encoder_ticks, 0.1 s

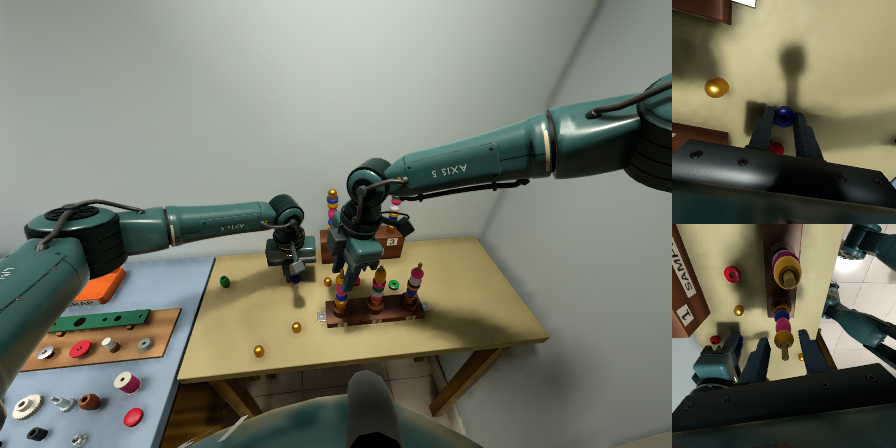R joints 108 10 -120 92 -61 55 131, 424 29 924, -10 19 -98, -89 -45 0, 38. L joints 74 30 -95 80 -102 75 -116, 510 155 796, 0 0 -100, -21 98 0, 26. Torso joints 392. Base. Camera 114 9 1328, 75 8 -65, 11 -99 0
3280,2159,681,3095,1359,2679,3536,38,2890,2395,962,2958,891,2896,730,26,392,0,0,2048

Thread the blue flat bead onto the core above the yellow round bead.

3303,2179,706,3091,1382,2725,3496,38,2911,2402,971,2985,902,2921,743,21,392,0,0,2048
